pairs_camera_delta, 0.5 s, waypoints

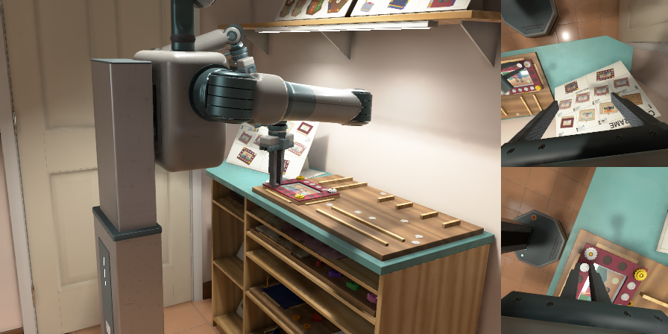R 90 50 1687, -2 97 25, 71 -16 68, 21. L 0 -275 1909, 24 89 38, -49 -22 84, 128. Base. Camera 524, 2 -97 -25

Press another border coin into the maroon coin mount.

R: position x=+1 y=+7 z=+0 rotation rx=+0.1 ry=-0.2 rz=+0.0 grip=-8 | L: position x=-1 y=+0 z=+1 | base forward=+0 left=+0 turn_left=+0.0
